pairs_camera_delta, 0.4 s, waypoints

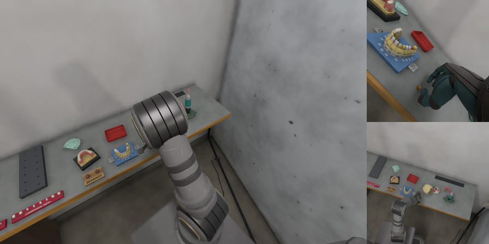R -169 110 801, 0 67 74, -60 -59 54, 9, tips 15 24 91, 15 54 92, 5 37 63. Base. Head -39 48. Camera 688, 0 -68 -74

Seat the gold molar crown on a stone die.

position x=-6 y=+17 z=+17 rotation rx=+0.0 ry=+0.9 rz=+1.0 index index_x=+0 index_y=+1 index_z=+0 middle middle_x=+0 middle_y=+0 middle_z=+0 | base forward=+0 left=+0 turn_left=+0.0
